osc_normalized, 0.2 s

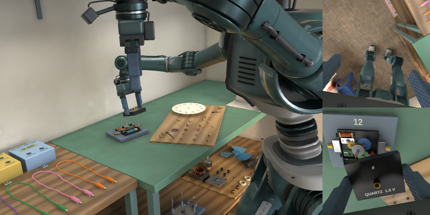R 453 -532 108, -15 20 -97, -61 -79 -7, 79. L 392 140 410, 0 0 -100, 0 -100 0, 110. Base. Camera 352 837 571, -1 -95 -32, -100 3 -5

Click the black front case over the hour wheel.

[0.162, 0.050, -0.074, -0.005, 0.076, -0.254, -0.30, 0.000, 0.000, 0.000, 0.000, 0.000, 0.000, -1.00, 0.000, 0.000, 0.000]
